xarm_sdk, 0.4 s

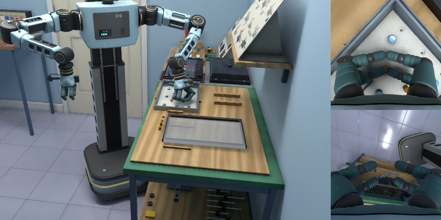R 371 -291 111, 0 -1 -100, -97 26 0, 28, tips 19 -22 109, 19 22 109, -19 23 109, -19 -23 109. L 449 299 24, 39 11 -91, 26 -97 0, 0, tips 19 6 109, 19 -7 109, -19 -11 107, -19 9 107. Base. Camera 1775 -389 777, -81 35 -47, 38 92 2
right.set_servo_cartesian([370.5, -291.0, 110.7, 179.9, -0.7, -104.9])
right.set_gripper_position(217)
right.move_thumb(18.6, -22.3, 109.2)
right.move_index(18.6, 22.4, 109.1)
right.move_middle(-18.6, 22.7, 108.9)
right.move_ring(-18.6, -22.7, 109.0)
left.set_servo_cartesian([448.5, 299.1, 24.1, -179.9, -24.0, 14.8])
left.set_gripper_position(0)
left.move_thumb(18.6, 6.4, 108.6)
left.move_index(18.6, -7.2, 108.5)
left.move_middle(-18.6, -10.9, 106.7)
left.move_ring(-18.6, 8.7, 106.8)
base.move(0.0, 0.0, 0.0)

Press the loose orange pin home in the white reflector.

right.set_servo_cartesian([372.8, -289.9, 110.2, 179.9, -0.8, -104.9])
right.move_thumb(18.6, -22.3, 109.1)
right.move_index(18.6, 22.1, 108.9)
right.move_middle(-18.6, 23.3, 109.5)
right.move_ring(-18.6, -22.6, 109.0)
left.set_servo_cartesian([449.0, 299.7, 25.3, -179.8, -23.8, 14.7])
left.move_thumb(18.5, 5.3, 107.8)
left.move_index(18.6, -5.8, 107.6)
left.move_middle(-18.6, -7.0, 107.9)
left.move_ring(-18.6, 6.1, 107.8)
